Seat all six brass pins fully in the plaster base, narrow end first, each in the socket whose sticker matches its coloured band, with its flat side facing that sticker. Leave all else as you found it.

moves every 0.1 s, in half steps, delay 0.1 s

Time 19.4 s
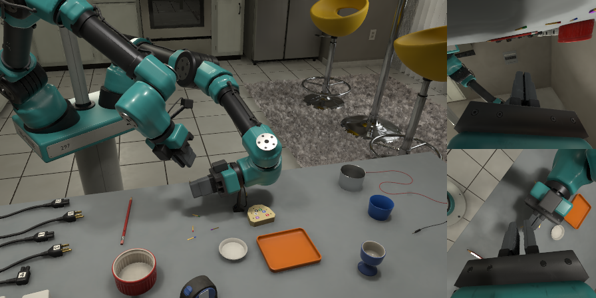C533 R481633440546587519583465457011 L483647431406520472520463409001

R500506525458456513500 L509500517478504490500
R500508521460458514500 L511500517480504491500
R501510519460458514500 L508500518482504492500
R501514514461460513500 L506498515486504492500
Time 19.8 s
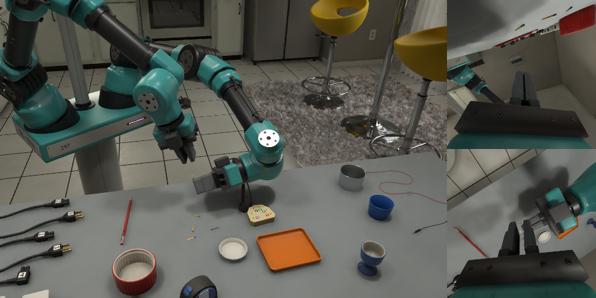C533 R481634445534594507594467493011 L485647434407522471514449415001

R502516508465464510500 L505500512491502495500
R504516500476474507500
R506516497488486505500
hold
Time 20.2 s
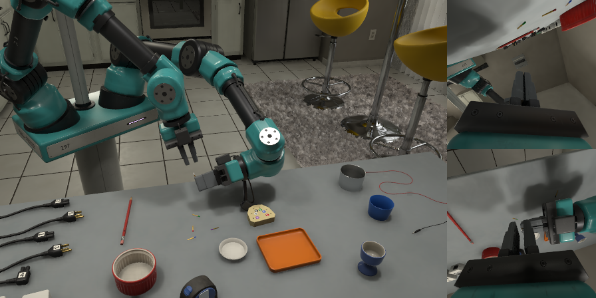C533 R482637447526596491594477526011 L486647437407523471511443419001

R501502498498500499500
hold
R500500500500500500500
R500500500
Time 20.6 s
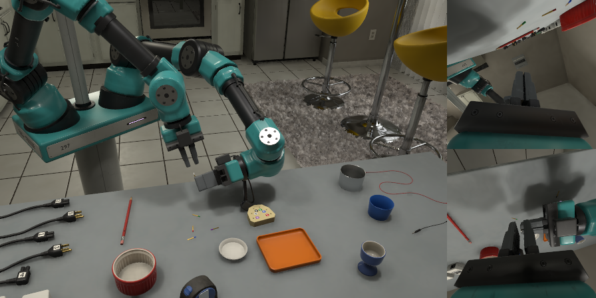C533 R482638447526596489593478528011 L486647437407523471511443419001

hold
R498502499
R497508498498498499500
R495516497498496499500
R500522491
